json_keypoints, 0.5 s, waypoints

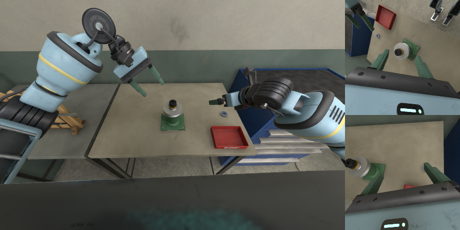R 507 -248 204, 67 19 -71, 27 -96 0, 110. L 482 59 298, -5 -51 -86, -20 85 -49, 70. Base. Head -2 50. Camera 126 -3 559, 64 -2 -77, -4 -100 0
{"right": {"points": [426.1, -270.8, 289.7, 489.0, -185.2, 204.0, 524.6, -310.3, 203.9]}, "left": {"points": [488.7, 121.0, 401.3, 473.4, 97.7, 276.1, 491.4, 21.2, 320.8]}, "base": [0.0, 0.0, 0.000], "head": [-0.039, 0.872]}

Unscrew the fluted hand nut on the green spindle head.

{"right": {"points": [426.3, -270.1, 290.3, 489.1, -184.5, 204.5, 524.8, -309.5, 204.4]}, "left": {"points": [535.6, -4.5, 334.4, 548.6, 24.3, 211.4, 512.4, -50.5, 218.3]}, "base": [0.0, -0.2, 0.000]}
